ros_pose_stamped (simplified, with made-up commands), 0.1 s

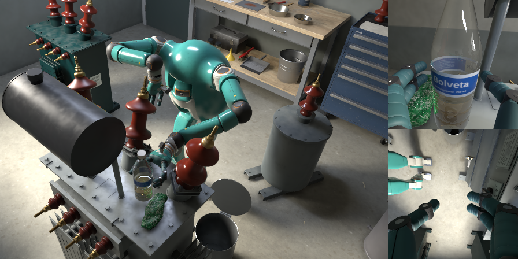R 411 76 1048, 0 0 -100, 98 20 0, 45, tips 0 -32 146, 12 31 147, -12 30 147. L 755 355 1050, 98 20 -1, 20 -98 0, 89, tips 0 55 145, 12 -51 146, -12 -51 146. Camera 1306 974 1996, -61 -45 -65, -63 77 6
right_pose: {position: {x: 0.4109, y: 0.0757, z: 1.0481}, orientation: {x: 0.631, y: 0.775, z: 0.000, w: 0.001}}
right_gripper: {position: 0.0453}
right_thumb: {thumb_x: 0.0000, thumb_y: -0.0317, thumb_z: 0.1459}
right_index: {index_x: 0.0115, index_y: 0.0310, index_z: 0.1468}
right_middle: {middle_x: -0.0115, middle_y: 0.0304, middle_z: 0.1470}
left_pose: {position: {x: 0.7551, y: 0.3550, z: 1.0498}, orientation: {x: -0.706, y: -0.072, z: -0.701, w: 0.069}}
left_gripper: {position: 0.0893}
left_thumb: {thumb_x: 0.0000, thumb_y: 0.0550, thumb_z: 0.1453}
left_index: {index_x: 0.0115, index_y: -0.0514, index_z: 0.1465}
left_middle: {middle_x: -0.0115, middle_y: -0.0515, middle_z: 0.1464}

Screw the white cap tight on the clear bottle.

right_pose: {position: {x: 0.4111, y: 0.0756, z: 1.0481}, orientation: {x: 0.631, y: 0.775, z: 0.000, w: 0.001}}
right_thumb: {thumb_x: 0.0000, thumb_y: -0.0318, thumb_z: 0.1459}
right_index: {index_x: 0.0115, index_y: 0.0314, index_z: 0.1467}
right_middle: {middle_x: -0.0115, middle_y: 0.0301, middle_z: 0.1470}
left_pose: {position: {x: 0.7552, y: 0.3549, z: 1.0503}, orientation: {x: -0.706, y: -0.072, z: -0.701, w: 0.069}}
left_gripper: {position: 0.0882}
left_thumb: {thumb_x: 0.0000, thumb_y: 0.0540, thumb_z: 0.1454}
left_index: {index_x: 0.0115, index_y: -0.0525, index_z: 0.1463}
left_middle: {middle_x: -0.0115, middle_y: -0.0526, middle_z: 0.1462}
